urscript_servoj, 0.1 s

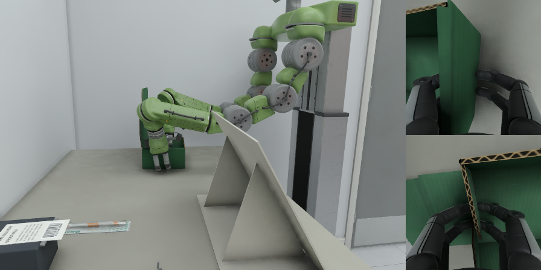R joints -4 2 48 60 127 139 50, 543 -161 9, 2 0 -100, 15 99 1, 0, tips 18 -1 136, 18 13 138, -18 8 138, -18 -7 138. L joints -3 26 26 51 142 146 37, 565 88 11, -19 -33 -93, 3 94 -34, 9, tips 18 10 128, 18 -15 127, -18 -14 127, -18 12 131. Torso joints 635. Base. Camera 605 1213 364, -16 -97 -20, -99 16 1
servoj([-0.0766, 0.0353, 0.8383, 1.0418, 2.2134, 2.4294, 0.8689]) # right
rq_move(255) # right
set_thumb([0.018, -0.001, 0.136]) # right
set_index([0.018, 0.013, 0.138]) # right
set_middle([-0.018, 0.008, 0.138]) # right
set_ring([-0.018, -0.007, 0.138]) # right
servoj([-0.0523, 0.4482, 0.4480, 0.8967, 2.4846, 2.5548, 0.6429]) # left
rq_move(237) # left
set_thumb([0.018, 0.010, 0.128]) # left
set_index([0.018, -0.015, 0.127]) # left
set_middle([-0.018, -0.014, 0.127]) # left
set_ring([-0.018, 0.012, 0.131]) # left
set_torso([0.635])
set_base([0.000, 0.000, 0.0000])

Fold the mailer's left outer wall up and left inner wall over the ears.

servoj([-0.0767, 0.0397, 0.8294, 1.0396, 2.2167, 2.4216, 0.8755]) # right
set_thumb([0.018, 0.007, 0.130]) # right
set_index([0.018, 0.005, 0.136]) # right
set_middle([-0.018, -0.001, 0.133]) # right
set_ring([-0.018, 0.002, 0.133]) # right
servoj([-0.0475, 0.4424, 0.4271, 0.9087, 2.5166, 2.5277, 0.6591]) # left
rq_move(255) # left
set_thumb([0.018, 0.007, 0.127]) # left
set_index([0.018, -0.011, 0.124]) # left
set_middle([-0.018, -0.010, 0.125]) # left
set_ring([-0.018, 0.001, 0.125]) # left
set_base([0.000, 0.000, -0.0002])
